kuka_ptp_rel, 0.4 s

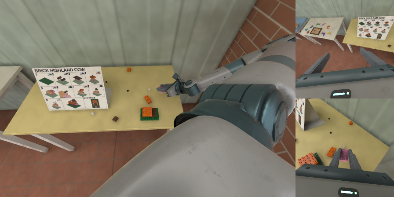R joints -39 83 -15 124 -25 -34 -78, 446 -489 123, 77 3 -64, 4 -100 0, 30. L joints 92 82 -45 139 91 -95 -142, 462 397 594, 68 -3 -73, -24 -95 -18, 128. Torso joints 806. Base. Head -43 55. Camera 105 -49 780, 42 -39 -82, -68 -73 0

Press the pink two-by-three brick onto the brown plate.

R: PTP_REL {A1 -9.54, A2 5.37, A3 3.51, A4 -0.60, A5 -22.62, A6 7.86, A7 14.63}
R: GRIP(0.2)
